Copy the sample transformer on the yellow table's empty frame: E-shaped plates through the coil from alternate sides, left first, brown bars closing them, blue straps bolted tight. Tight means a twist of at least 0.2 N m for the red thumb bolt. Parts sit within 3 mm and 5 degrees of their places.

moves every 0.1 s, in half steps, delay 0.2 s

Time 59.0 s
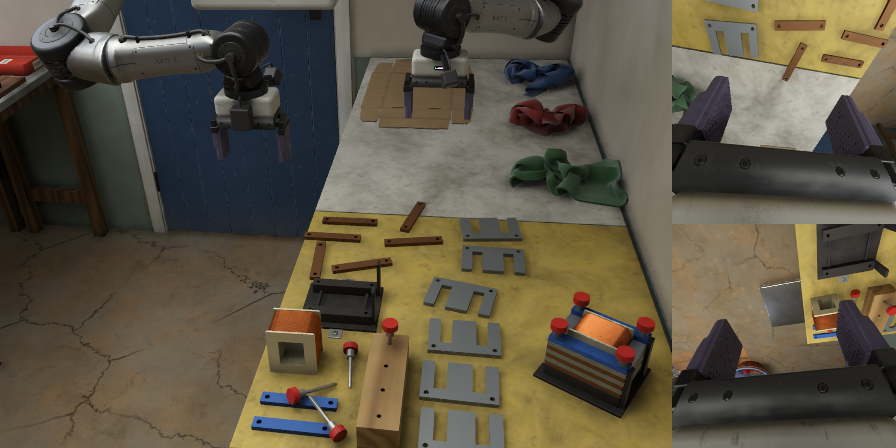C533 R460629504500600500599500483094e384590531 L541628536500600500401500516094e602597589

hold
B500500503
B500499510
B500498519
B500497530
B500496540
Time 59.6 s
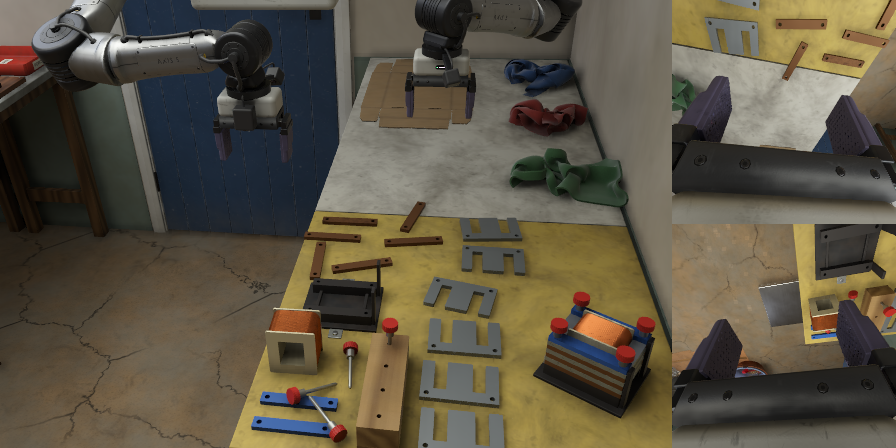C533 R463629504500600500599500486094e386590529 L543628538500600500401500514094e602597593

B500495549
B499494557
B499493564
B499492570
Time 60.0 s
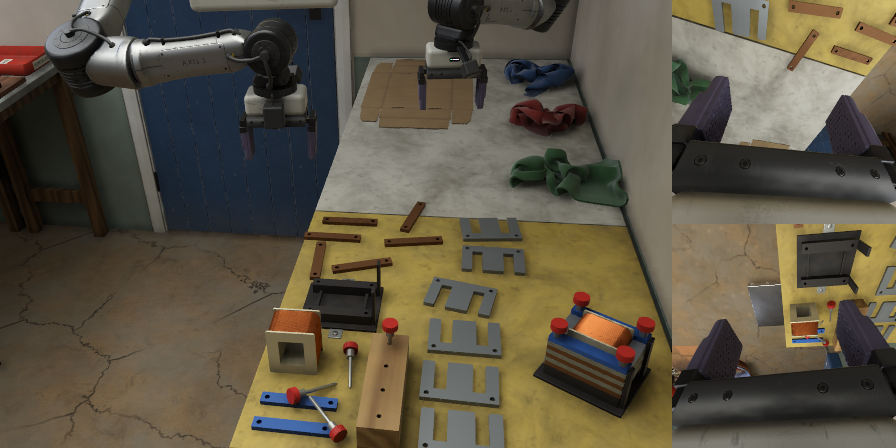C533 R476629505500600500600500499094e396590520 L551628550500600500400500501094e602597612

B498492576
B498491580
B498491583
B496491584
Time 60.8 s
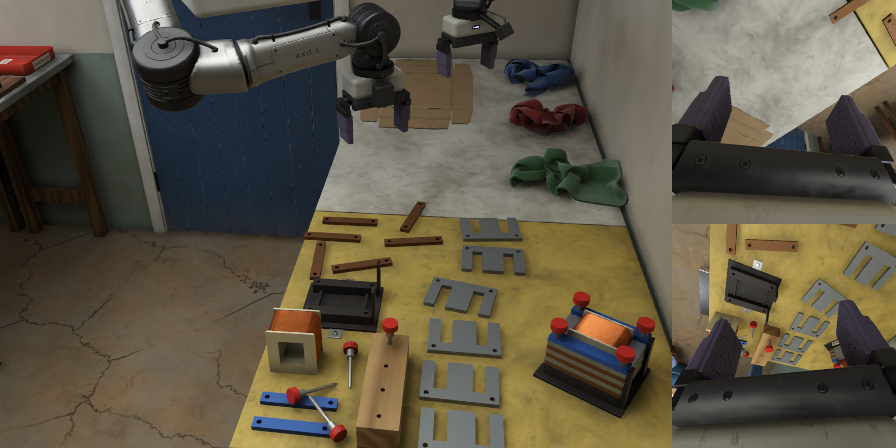C533 R516629525500600500590500544094e438590503 L564628599500600500410500456094e582597677

B494494574
B495494568
B495495562
B496496554
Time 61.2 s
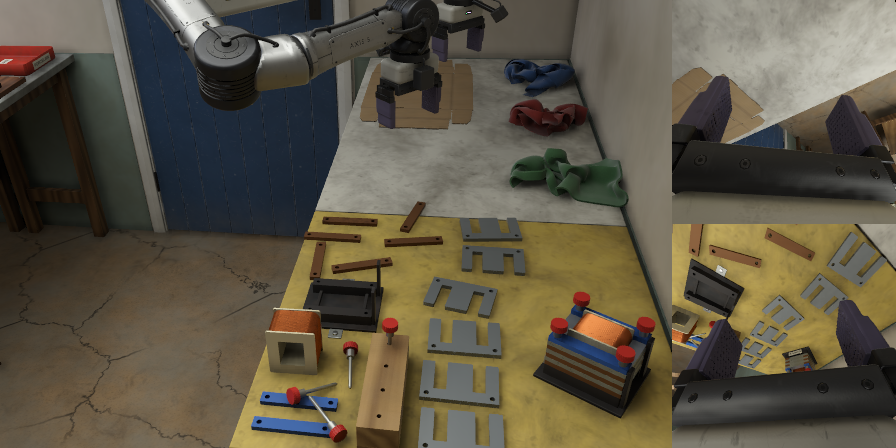C533 R531629542500600500578500562094e459590503 L562628623500600500422500438094e563597703

B497497545
B497498536
B497499526
B499499516
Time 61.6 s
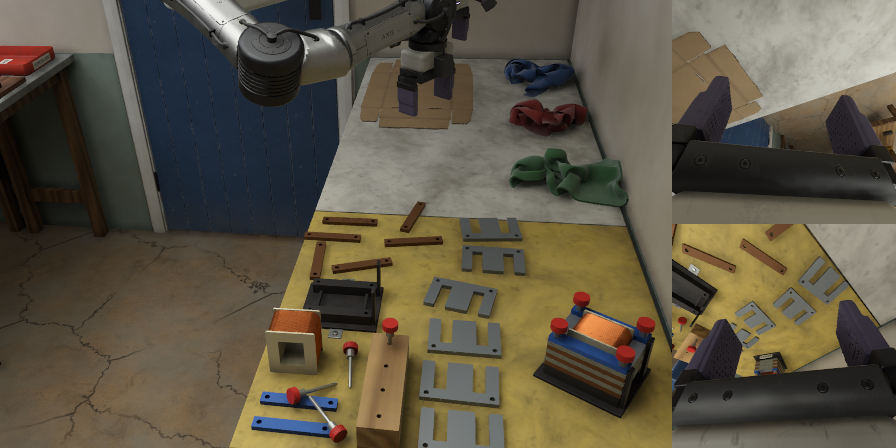C533 R539629553500600500569500572094e473590506 L558628638500600500431500428094e548597718

B500499507
hold
hold
hold
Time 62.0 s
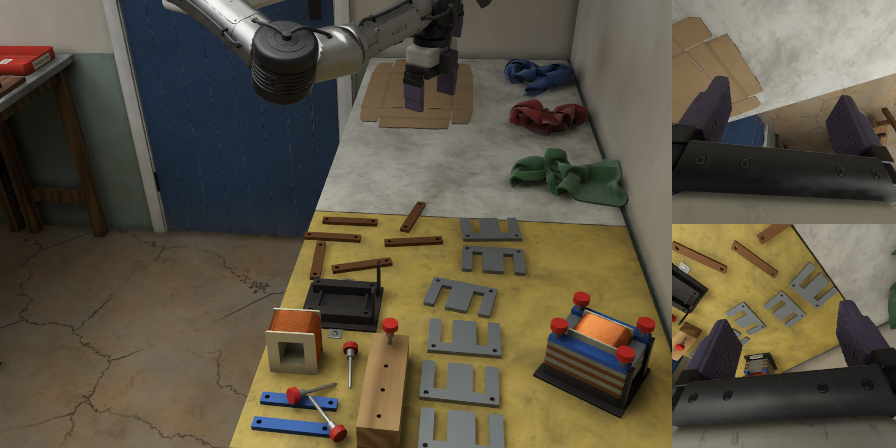C533 R540629556500600500567500574094e476590506 L557628642500600500433500426094e545597721

R500504500 L500504500
R500514500e500514500 L500514500e500516500
R500530500e500530500 L500530500e500532500
R500544500e500544500 L500544500e500544500
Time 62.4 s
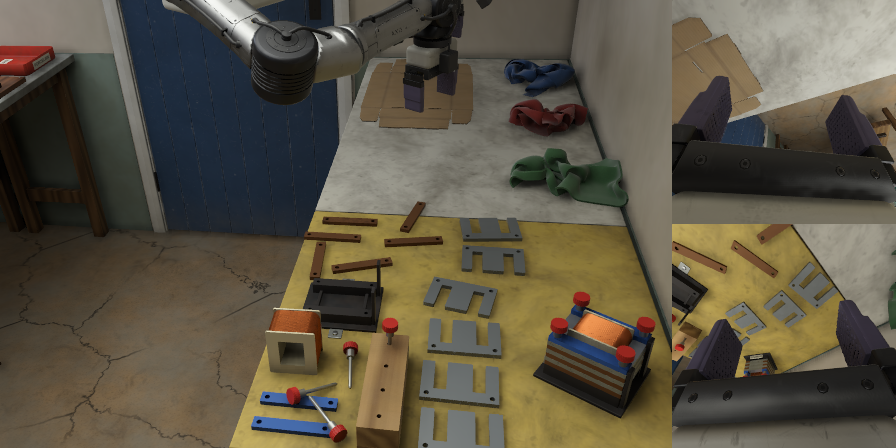C533 R540630556500600500567500574094e476591506 L557629642500600500433500426094e544598721

R500554500e498550501 L500554500e496546502
R500554500e498550501 L500554500e496548502
R498546501e500544500 L498546501e498544501
R500540500e500542500 L499542498e500542500
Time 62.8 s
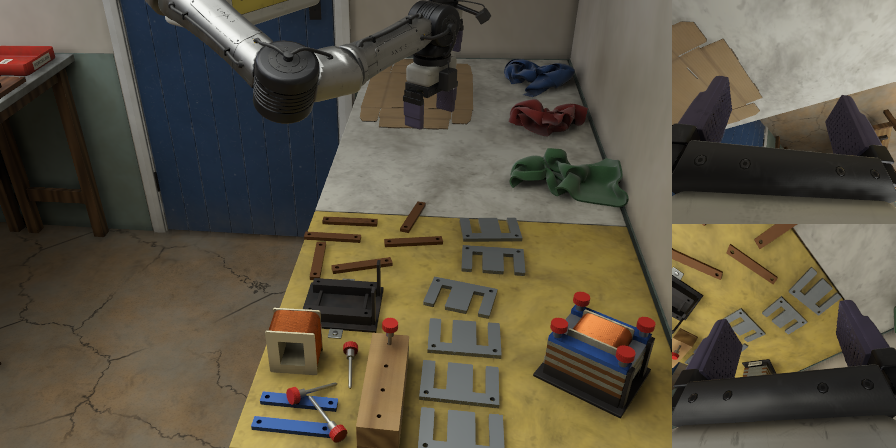C533 R540641556500600500567500574094e476601507 L557639642500600500433500426094e544607721

R502540499e500542500 L500540500e500540500
R500542500e500542500 L500540500e500542500
R500542500e500542500 L500542500e500542500
R500540500e500540500 L500542500e500542500
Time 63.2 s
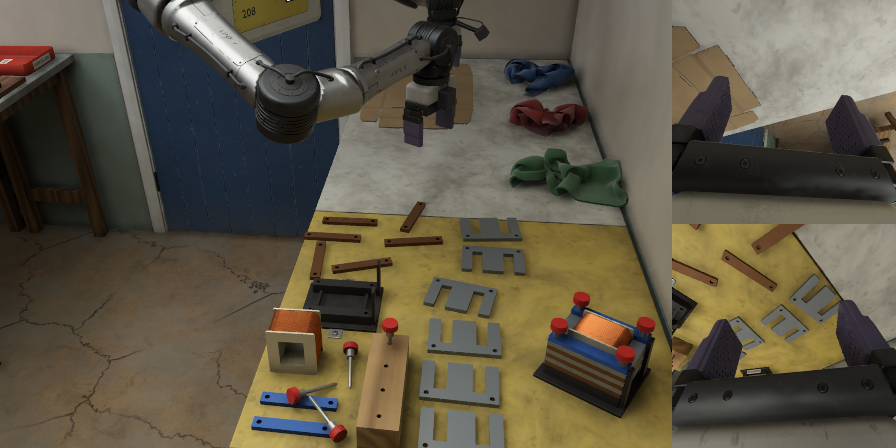C533 R540649556500600500567500574094e476609507 L557648642500600500433500426094e544616721

R500540500e500540500 L500542500e500542500
R500538500e500540500 L500538500e502542499
R500530500e501536497 L500530500e506538499
R500516500e501522497 Le506522499
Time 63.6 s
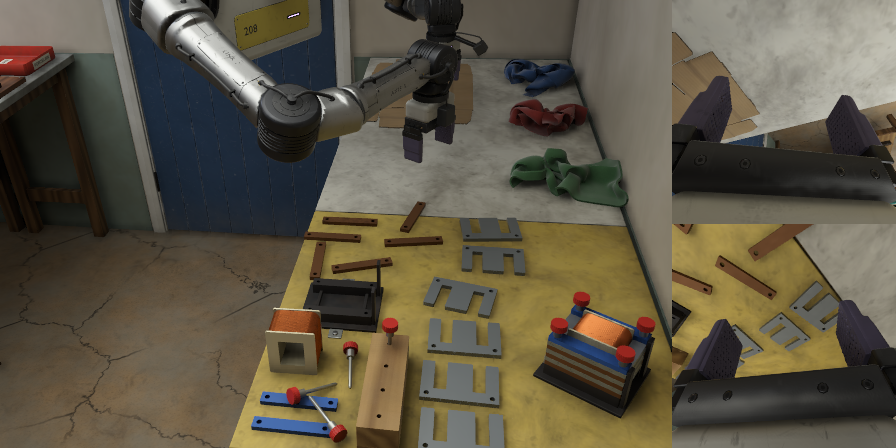C533 R540658556500600500567500574094e476618507 L557656642500600500433500426094e544624721

R500504500
hold
hold
hold
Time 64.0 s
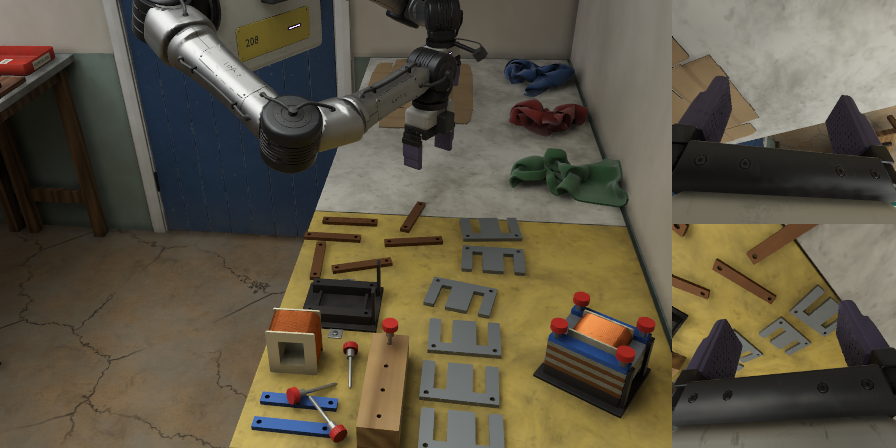C533 R540659556500600500567500574094e476620506 L557658642500600500433500426094e545627721

R493502490500498500500 L500502500
R485504476500496500500
R472506453500492500500
R460508435500490500500
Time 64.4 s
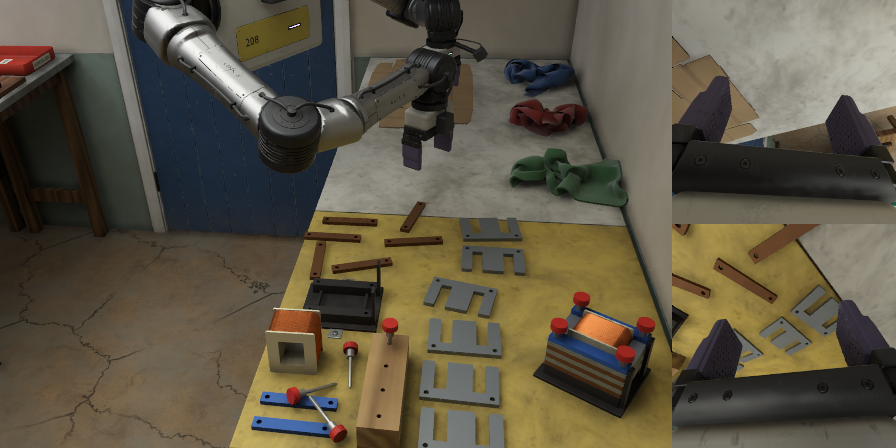C533 R539660554500600500566500575094e474621504 L557658642500600500433500426094e545627721

R448510418500486500500
R441512408500484500500
R438514403500482500500
R438512403500482500500e413484447
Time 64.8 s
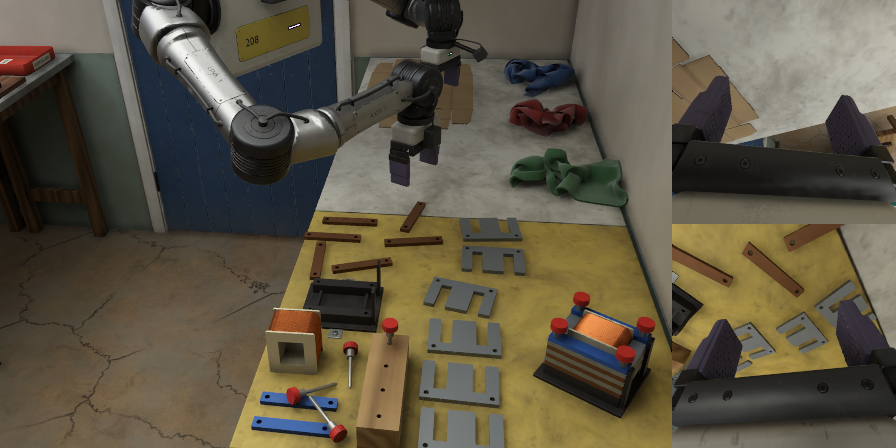C533 R529662538500600500559500581094e460620494 L557658642500600500433500426094e545627721

R438512403501484502500e411480453
R438512403501484502500e411480459
R438514403498482501500
R436514402498482501500
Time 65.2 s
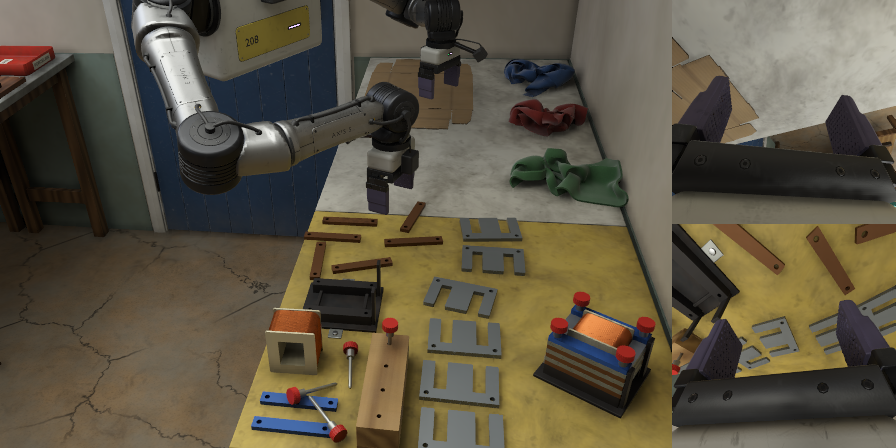C533 R516664518500600501548499588094e442617484 L557658642500600500433500426094e545627721

R437512404500484500500
R438512403500484500500
R438512403500482500500
R438512401500482500500
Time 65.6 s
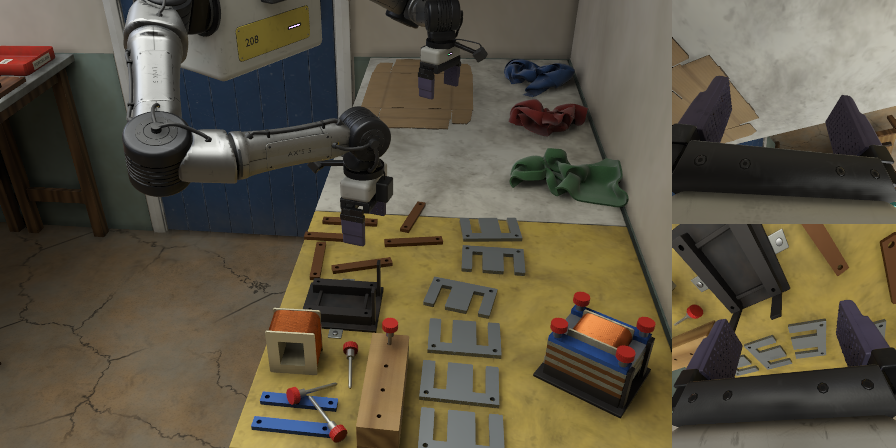C533 R503667498500600500537500593094e424614479 L557658642500600500433500426094e545627721

R438512403500484500500e435476492
R438512403500484500500
R438512403498484501500
R437514405498484501500
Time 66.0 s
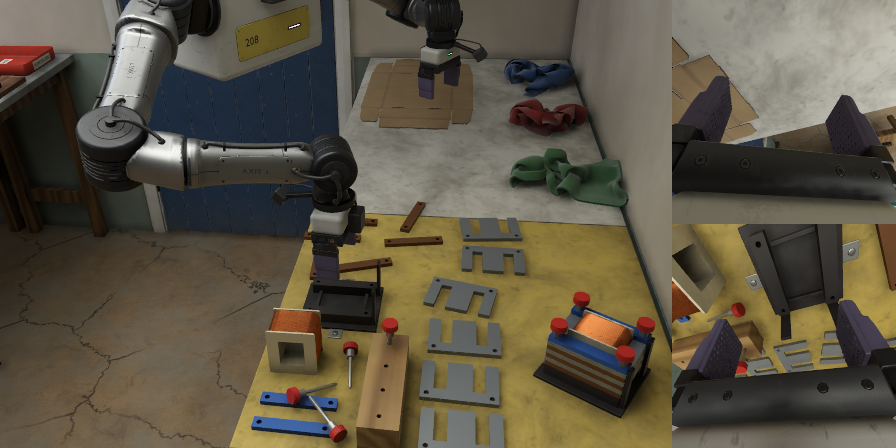C533 R490669478500600501525499597094e410609478 L557658642500600500433500426094e545627721

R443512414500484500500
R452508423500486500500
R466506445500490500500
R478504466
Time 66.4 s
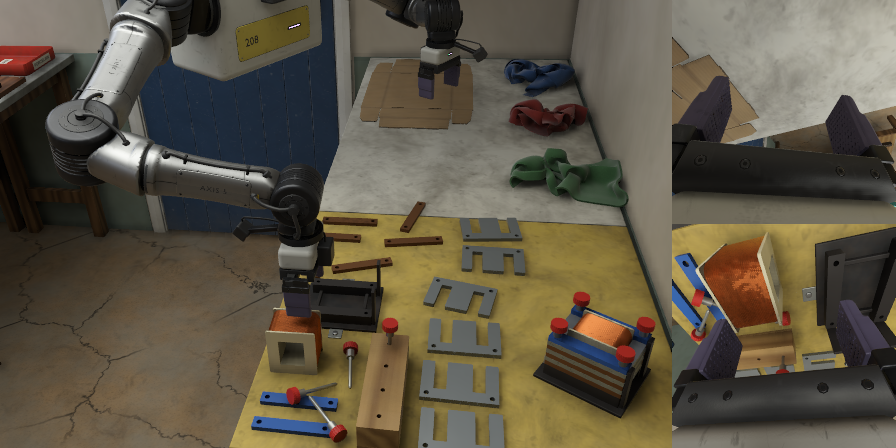C533 R478672460500600501514499599094e401607478 L557658642500600500433500426094e545627721

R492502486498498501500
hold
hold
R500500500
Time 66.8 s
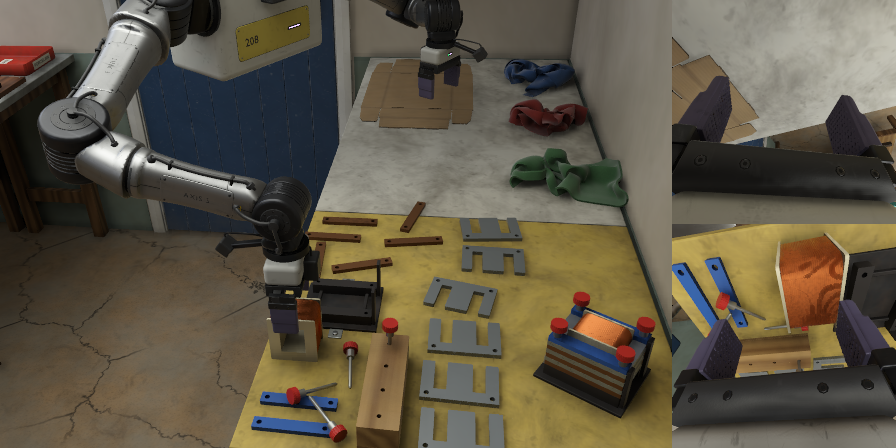C533 R476672455500600500512500599094e400607478 L557658642500600500433500426094e545627721

hold
R500500509
R499500518
R500500524500502500500
R499500527500504500500
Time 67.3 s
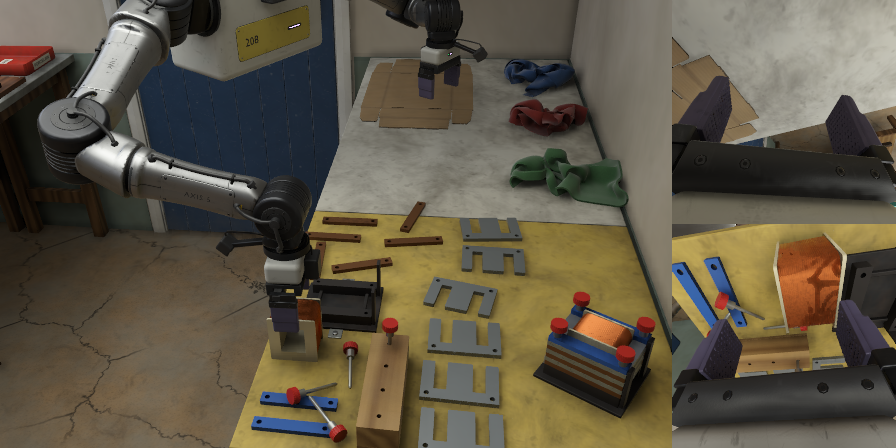C533 R476672457500600500512500599094e399607478 L557658642500600500433500426094e545627721

R499500527
R499500522
R499500513
hold
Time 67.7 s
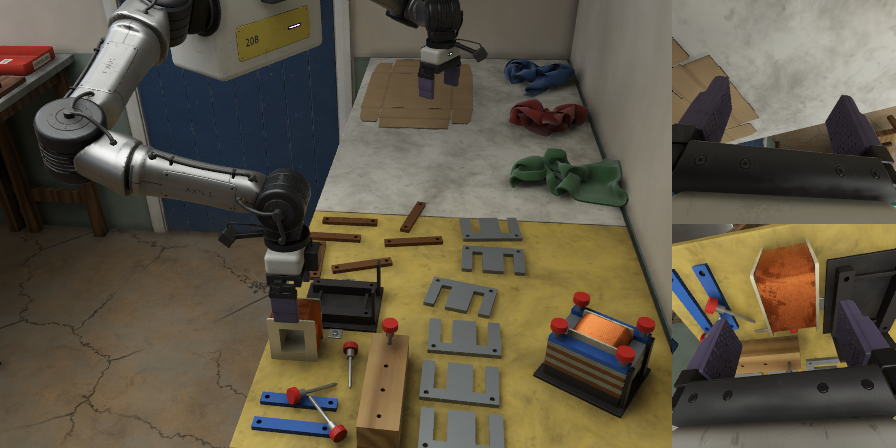C533 R475672462500600500513500599094e398607479 L557658642500600500433500426094e545627721

hold
hold
R500504500
R500510500
R500522500
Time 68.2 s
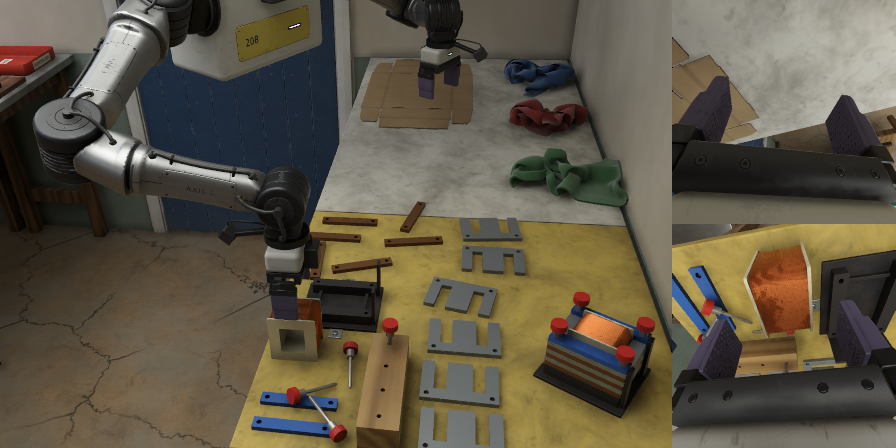C533 R475672463500600500513500599094e398607479 L557658642500600500433500426094e545627721

R500530500500502500500e504504500
R500534500
R500534500
R500532500
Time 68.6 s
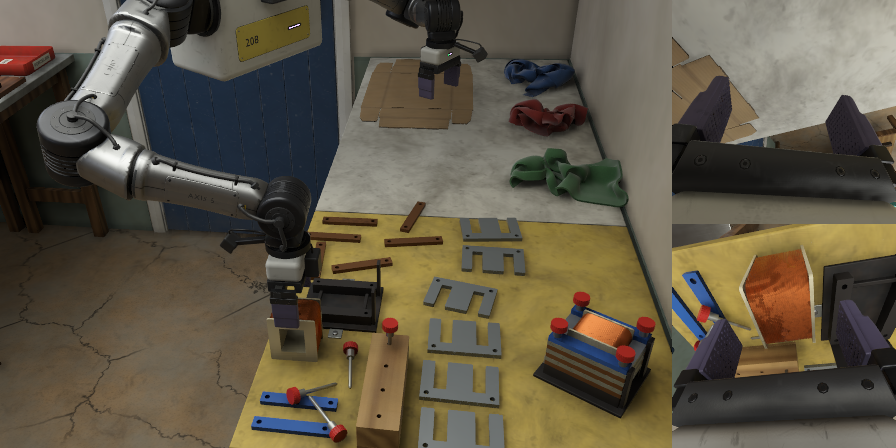C533 R475678463499600500514500599094e399608479 L557658642500600500433500426094e545627721

R500528500
R500520500
R500512500
R500506500
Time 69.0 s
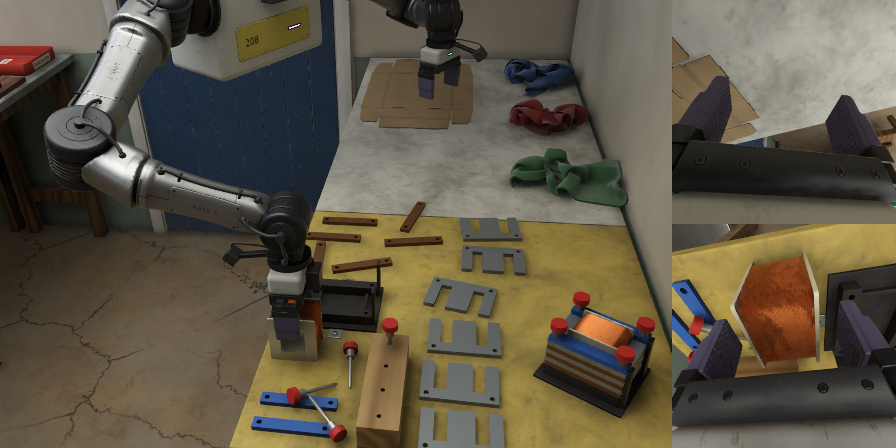C533 R475684463499600500514500599094e400611479 L557658642500600500433500426094e545627721

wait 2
R500500500500500500460
R500500500500500500460
R500500500500500500460
hold
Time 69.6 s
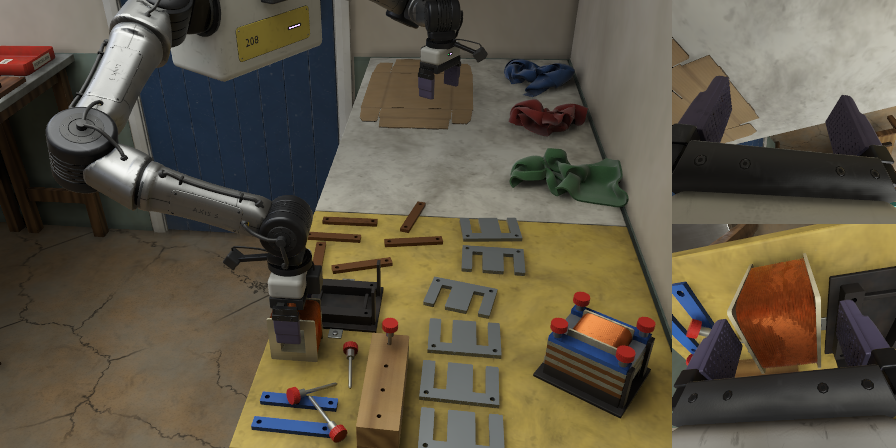C533 R475684463499600500514500599094e400611479 L557658642500600500433500426094e545627721

R500500500500500500460
R500500500500500500460
R500500500500500500460
R500500500500500500460
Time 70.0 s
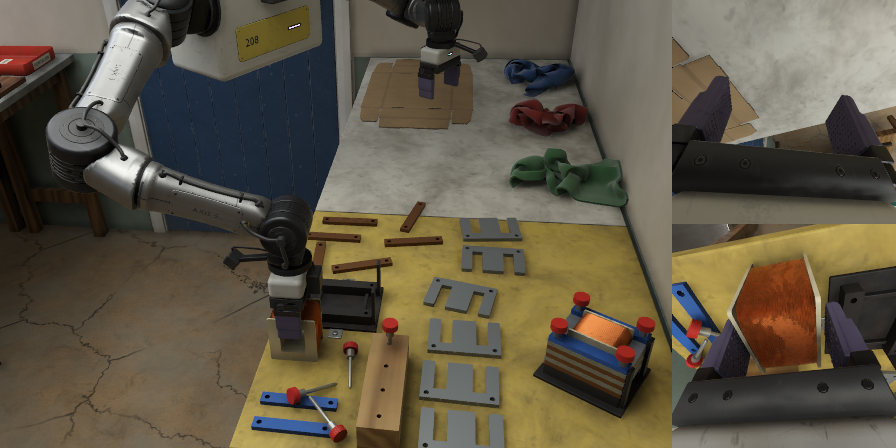C533 R475684463499600500514500599064e400611479 L557658642500600500433500426094e545627721

R500500500500500500490
R500500500500500500490
R500500500500500500490
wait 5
R500494500
R501484502
R502466505
R507448510497500499500
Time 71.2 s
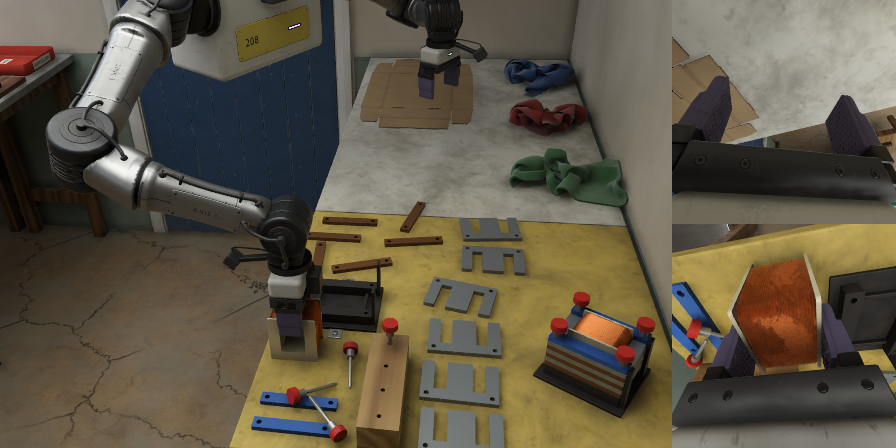C533 R475684463499600500514500599059e400611479 L557658642500600500433500426094e545627721

R513442525496500500500
R521442546496502500500
R527460569494502501500
R533478584494502501500
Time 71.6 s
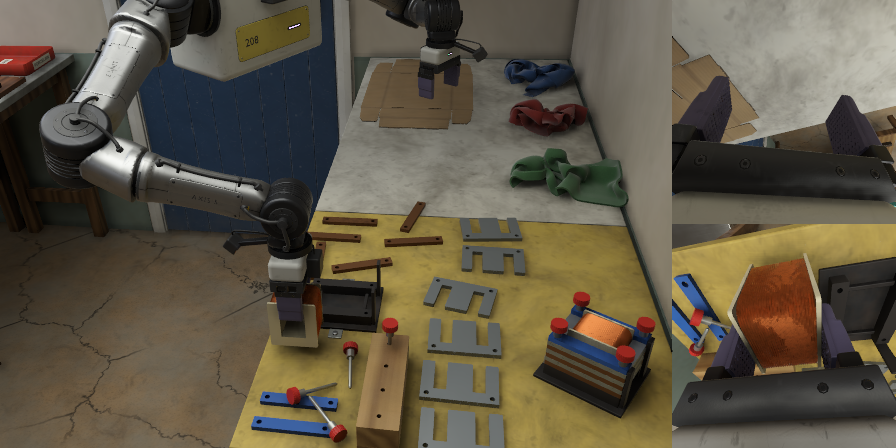C533 R477676467499600498514502599059e399608479 L557658642500600500433500426094e545627721

R532498586494502501500
R531506578494502501500e538516501
R522508558e531514501
R514502535498500501500e522508501
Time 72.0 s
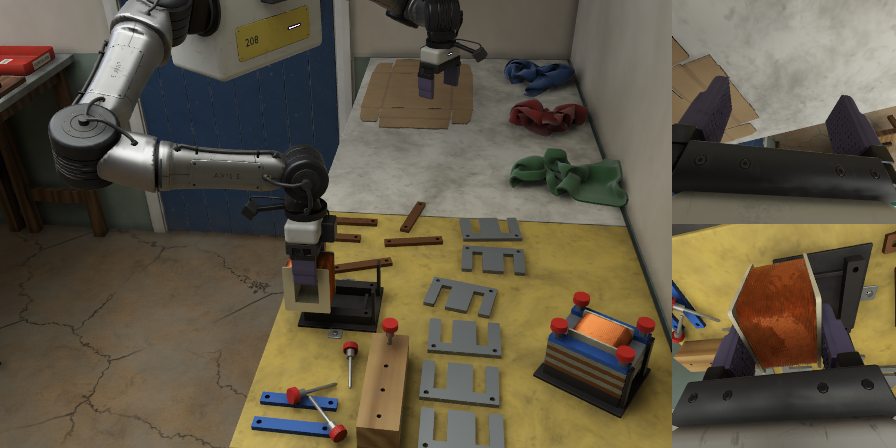C533 R483673484499600493516507598059e405611479 L557658642500600500433500426094e545627721

R506498513e509504500
Re504500500
R501494497
hold
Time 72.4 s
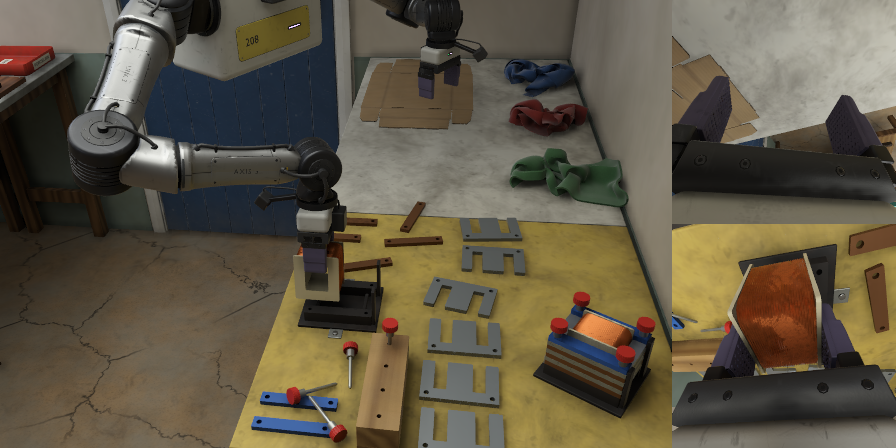C533 R486675491498600492517509598059e408613479 L557658642500600500433500426094e545627721

R500494500
hold
R504494498
R508494499498500501500
R518496496
R527496497496500500500
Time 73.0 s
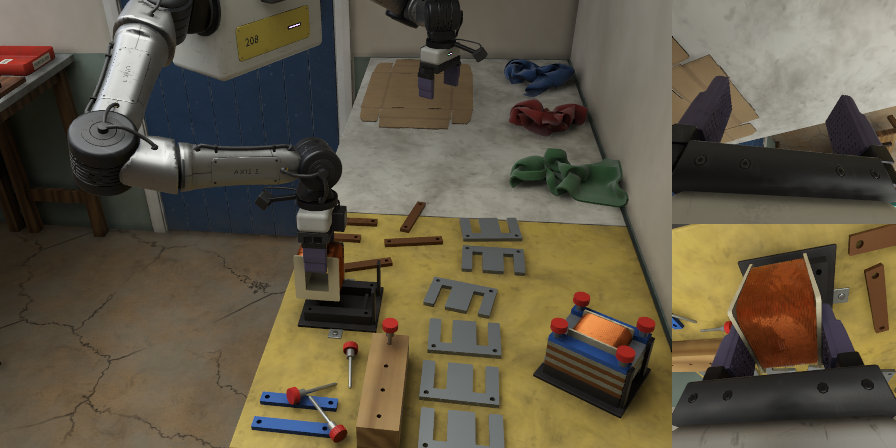C533 R486675491498600492516508598059e409613479 L557658642500600500433500426094e545627721

R533498496496500500500
R532500499496500500500
R525504497496500500500
R514506498
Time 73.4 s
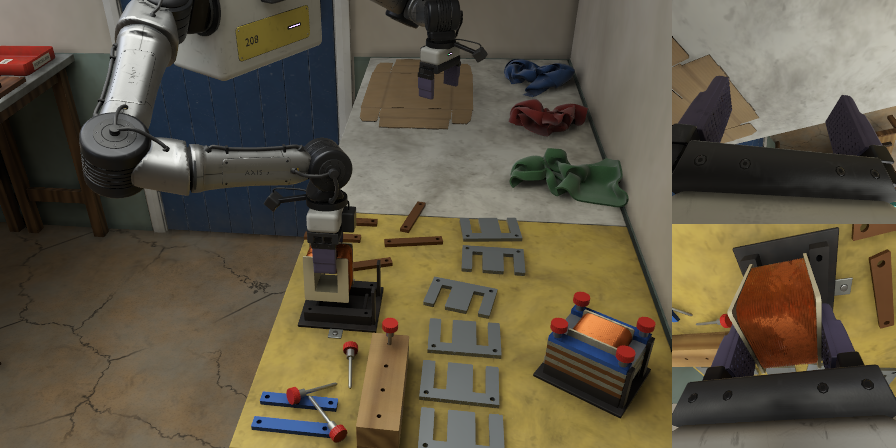C533 R491676490498599489516511598059e414615479 L557658642500600500433500426094e545627721

R506504499
R502500504
R502496504
R501496502502500499500
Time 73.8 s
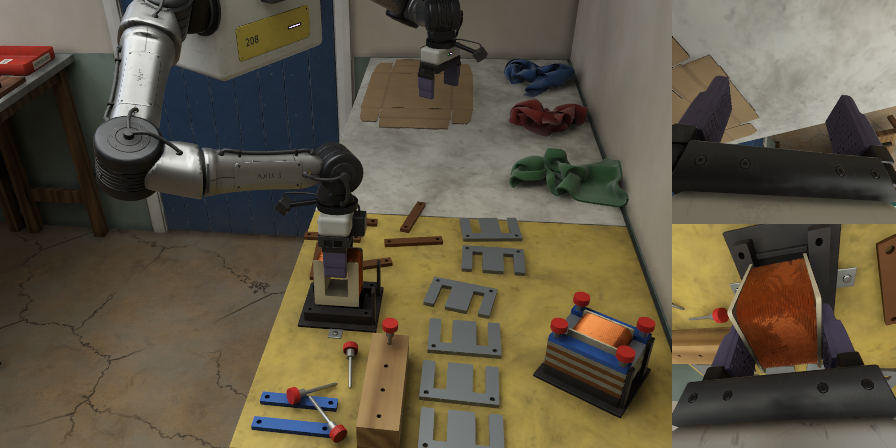C533 R494678490498599488516512598059e417616480 L557658642500600500433500426094e545627721

R502498499506500499500
R501500497508500499500
R501502497509500500500
R503500497510500502500
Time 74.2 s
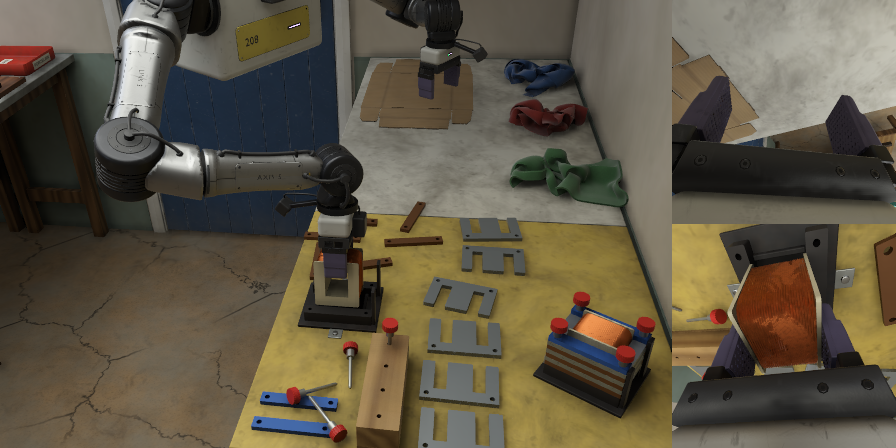C533 R494679490498599490517510598059e416616480 L557658642500600500433500426094e545627721

R505500496509500505500
R507500497508500507500
R507500497508500507500
R506498495508500507500
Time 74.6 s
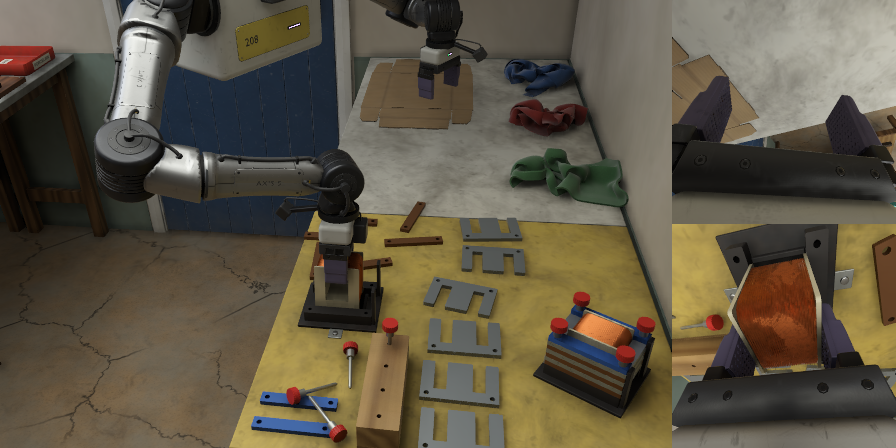C533 R494680489496600496517505599059e418617480 L557658642500600500433500426094e545627721

R505498496
R505496498503500503500
R505496498
R505494498500500500500
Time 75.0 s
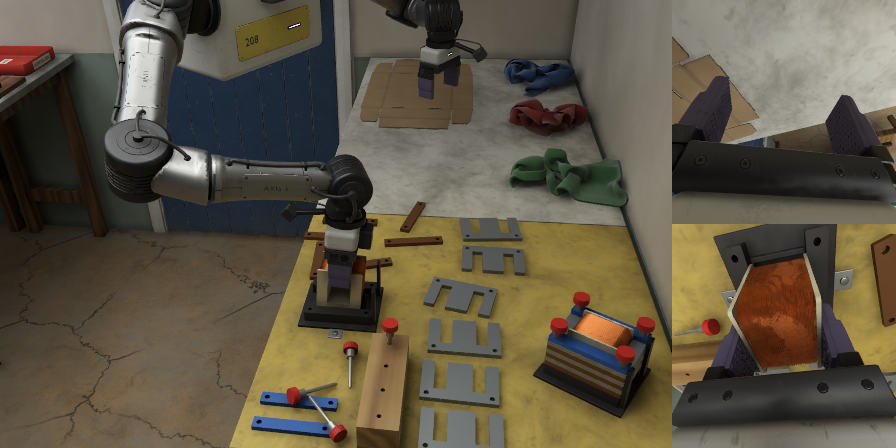C533 R495681489492600500516501599059e420617480 L557658642500600500433500426094e545627721

R504494498498500496500
R499494498499500492500
R497496499500500489500
R497498499500500489500
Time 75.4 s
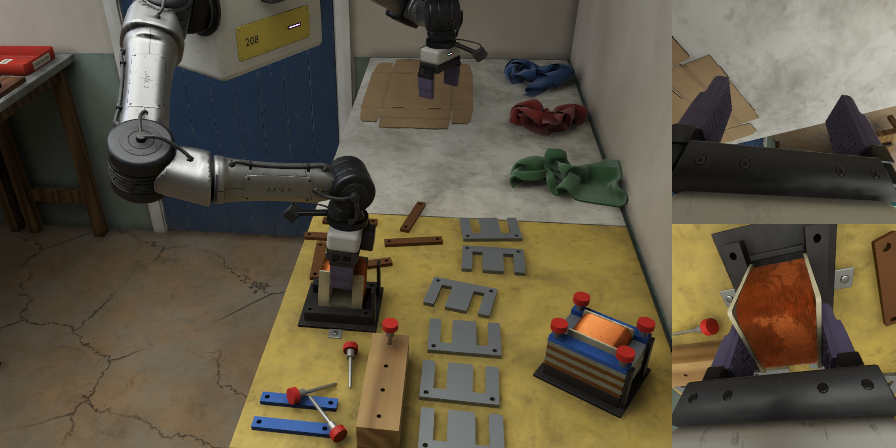C533 R496682489492600500517501599059e419618480 L557658642500600500433500426094e545627721

R497500499499500492500e486496498
R497500499e490496498
R499498498499500498500e493498499
Re497498499
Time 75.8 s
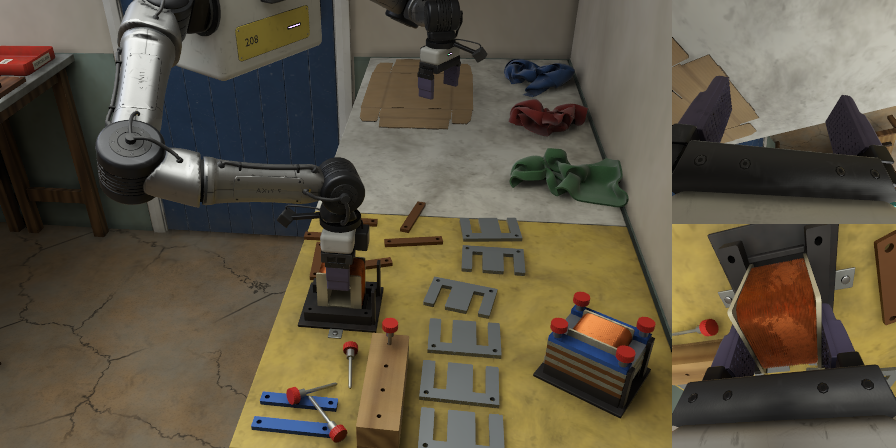C533 R495683489499600500517501599059e416618480 L557658642500600500433500426094e545627721

hold
hold
R500502500499500498515
hold
hold
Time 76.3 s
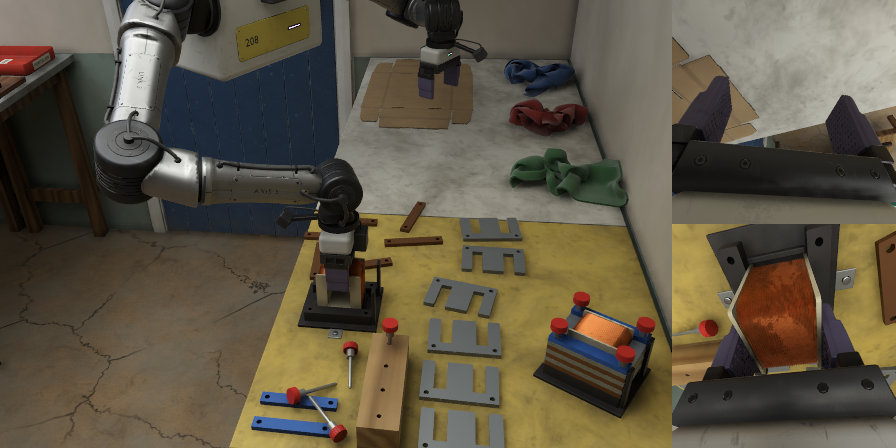C533 R495683489500600500517500599059e416617480 L557658642500600500433500426094e545627721

hold
hold
hold
hold
